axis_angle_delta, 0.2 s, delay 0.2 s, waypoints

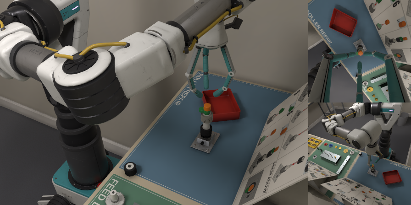R 508 9 968, 0 0 -100, 44 -90 0, 32, tips 0 -22 200, 19 11 199, -19 11 200. Camera 705 -646 1476, -38 68 -62, 90 44 -7

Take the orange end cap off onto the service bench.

position: 0.1 -0.3 -3.8; rotation: 0.82 -0.57 -0.11 0.8; thumb: 0.0 -0.1 0.0; index: 0.0 0.0 0.0; middle: 0.0 0.0 0.0
